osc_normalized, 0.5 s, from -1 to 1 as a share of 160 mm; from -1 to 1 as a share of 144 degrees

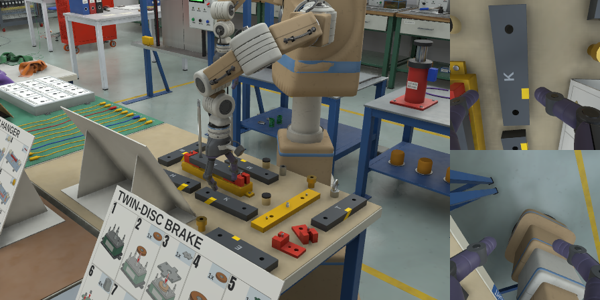R 302 -347 948, 0 0 -100, -92 -40 0, 65, tips 0 -41 145, 0 40 146. L 279 379 880, 0 0 -100, 62 78 0, 65, tips 0 19 146, 0 -63 147. Base. Camera 202 1570 1510, 5 -91 -40, -100 -5 -1

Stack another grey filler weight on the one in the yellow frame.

[0.003, -0.001, -0.002, 0.000, 0.000, 0.000, -0.04, 0.000, 0.000, 0.000, 0.000, 0.000, 0.000, -0.013, 0.015, -0.038, 0.000, 0.000, 0.000, -0.04, 0.000, 0.000, 0.000, 0.000, 0.000, 0.000, 0.000, 0.000, 0.000]
